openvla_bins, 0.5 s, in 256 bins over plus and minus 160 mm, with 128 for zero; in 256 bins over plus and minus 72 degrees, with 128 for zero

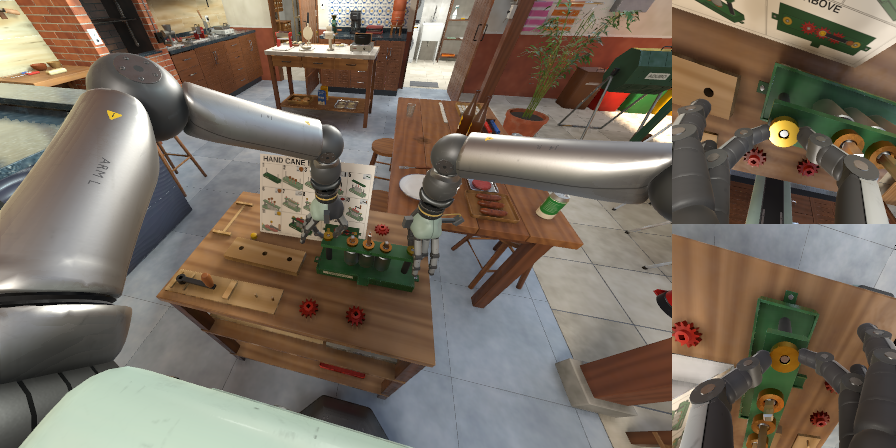R 228 71 656, -1 69 73, 10 72 -68, 24, tips 0 -21 144, 23 78 145, 0 20 146, -23 77 145. L -24 31 695, 1 70 72, 100 -1 0, 24, tips 0 22 144, 23 -78 145, 0 -20 146, -23 -79 145. Base. Camera 676, 0 -69 -72

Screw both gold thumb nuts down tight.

128 128 128 127 196 200 18 128 123 130 128 128 128 128 134 132 128 128 128 129 128 128 128 197 199 19 128 133 131 128 128 128 128 122 132 128 128 128 128 128 128
